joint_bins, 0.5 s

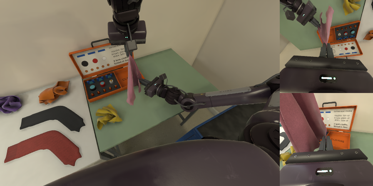R joints 70 70 -118 120 35 -12 -116, 527 -141 177, 82 54 -17, 55 -83 0, 2. L joints 135 -1 -104 83 -75 27 166, 498 -85 386, 34 -5 -94, 17 99 0, 2. Torso joints 739. Base. Head -16 54. Camera 125 -23 640, 56 -16 -82, -27 -96 0

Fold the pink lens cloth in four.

146 147 131 134 89 145 137 1 128 140 131 146 137 119 126 0 128 128 128 128 128 128
